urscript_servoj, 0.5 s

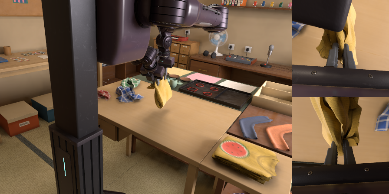R joints 86 12 -99 87 -75 -14 154, 499 15 972, 18 3 -98, -19 98 -1, 11. L joints 38 23 -87 119 1 -103 94, 386 -12 973, 61 11 -78, 18 -98 0, 9. Torso joints 832. Base. Camera -500 -564 1332, 76 52 -39, 59 -81 6
servoj([1.4942, 0.2044, -1.7270, 1.5204, -1.3163, -0.2460, 2.6876]) # right
rq_move(230) # right
servoj([0.6605, 0.3959, -1.5110, 2.0817, 0.0219, -1.8002, 1.6325]) # left
rq_move(235) # left
set_torso([0.832])
set_base([0.000, 0.000, 0.0000])

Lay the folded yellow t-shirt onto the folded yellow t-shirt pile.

servoj([1.4899, 0.1889, -1.7321, 1.4745, -1.3058, -0.2331, 2.6595]) # right
rq_move(241) # right
servoj([0.6446, 0.4002, -1.4839, 2.0662, 0.0250, -1.7794, 1.6047]) # left
rq_move(246) # left
set_base([-0.094, -0.027, -0.0906])
